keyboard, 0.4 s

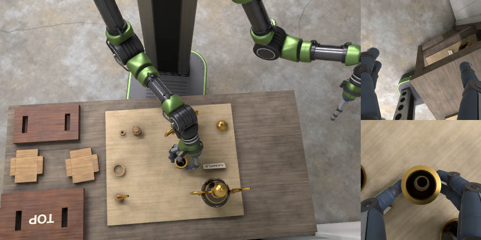R 40 1325 194, -26 89 -37, -83 -1 56, 46, tips 0 -32 146, 12 31 147, -12 31 147. L 649 1226 419, 11 99 -6, -49 0 -87, 126, tips 0 75 145, 12 -74 147, -12 -74 147. Base. Camera 1388, 3 96 27, 100 -3 0

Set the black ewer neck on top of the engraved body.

R> f1 x15 thumb 0 6 0 index 0 -7 0 middle 0 -5 0
